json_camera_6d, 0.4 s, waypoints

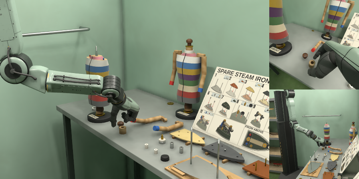R -62 138 1492, -24 80 55, 76 -20 62, 28, tips 19 24 149, 20 89 150, 8 52 89, -14 49 80. Base. Camera 598, -2 -96 -27
{"arm": {"position": [-0.062, 0.138, 1.492], "rotation": [-0.601, -0.572, 0.558, 0.761, -0.195, 0.619], "gripper": 0.028, "thumb": [0.019, 0.024, 0.149], "index": [0.020, 0.089, 0.150], "middle": [0.008, 0.052, 0.089], "ring": [-0.014, 0.049, 0.080]}, "base": [0.000, 0.000, 0.000]}

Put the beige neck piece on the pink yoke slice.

{"arm": {"position": [-0.061, 0.145, 1.493], "rotation": [-0.602, -0.566, 0.564, 0.762, -0.195, 0.617], "gripper": 0.028, "thumb": [0.019, 0.023, 0.149], "index": [0.020, 0.089, 0.150], "middle": [0.008, 0.052, 0.089], "ring": [-0.014, 0.049, 0.080]}, "base": [0.000, 0.000, 0.000]}
